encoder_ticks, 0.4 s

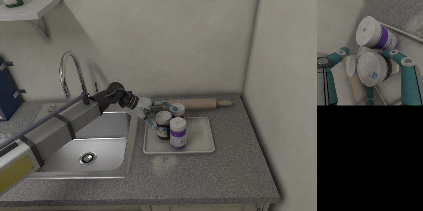R joints 36 109 109 -48 -61 -113, 585 -587 1013, 0 -81 -58, 0 58 -81, 87, tips 0 -64 146, 40 20 147, -40 22 147. Torso joints 676. Camera -250 -620 1717, 80 6 -60, 2 -100 -6
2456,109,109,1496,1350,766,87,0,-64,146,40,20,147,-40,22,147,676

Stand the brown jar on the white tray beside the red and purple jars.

2456,109,109,1497,1350,766,110,0,-63,147,55,28,147,-55,30,147,677
